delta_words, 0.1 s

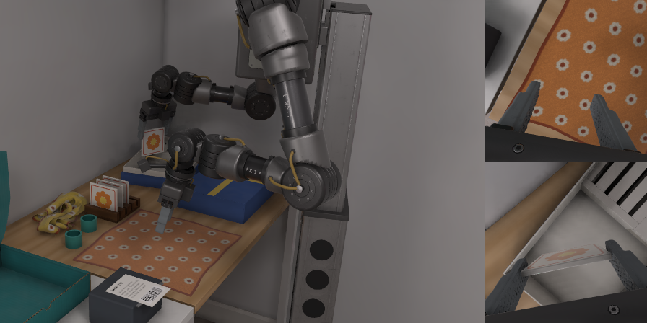R -254 655 1895, -20 96 21, 73 1 68, 89. L -142 667 1285, -24 97 3, 12 0 99, 60. Base. Camera 1560, 3 36 93, 100 -7 0

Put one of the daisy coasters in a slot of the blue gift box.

R right 10 away 57 ccw 14 close 13 L left 1 near 1
